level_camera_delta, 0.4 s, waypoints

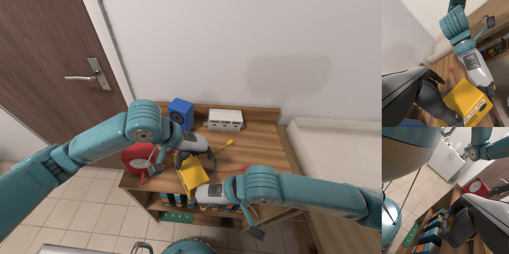R 49 521 126, -1 100 0, -98 -1 22, 0, tips 18 38 107, 19 52 109, 7 45 62. L 11 410 219, 0 100 -2, -95 -1 -33, 61, tips 15 5 125, 15 -99 125, 6 -43 74. Base. Head 6 49. Camera 543, 0 75 66, 100 0 0

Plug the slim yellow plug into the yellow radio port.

R500500500t502511494i503488491m500500499 L491498498502493501501t500500500i500500500m500500500 B500500500 E499500
